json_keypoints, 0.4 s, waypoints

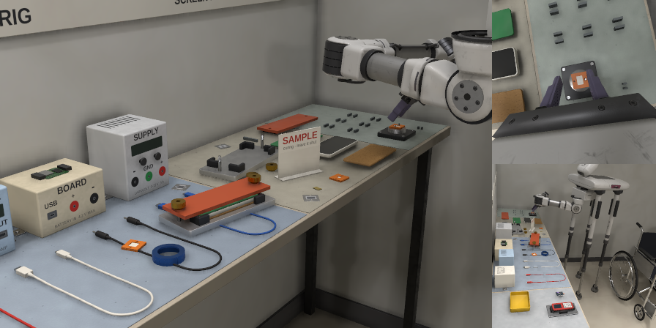R 410 -544 65, 53 -22 -82, -34 -94 3, 46. Base. Camera 348 1233 524, 26 -91 -33, -96 -27 -1
{"arm": {"points": [347.1, -517.9, 163.8, 421.7, -513.2, 64.2, 398.9, -575.5, 66.4]}, "base": [0.0, 0.0, 0.000]}

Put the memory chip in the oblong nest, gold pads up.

{"arm": {"points": [404.0, -378.5, 178.5, 449.2, -409.1, 67.0, 439.9, -464.5, 96.5]}, "base": [0.1, 0.2, 0.000]}
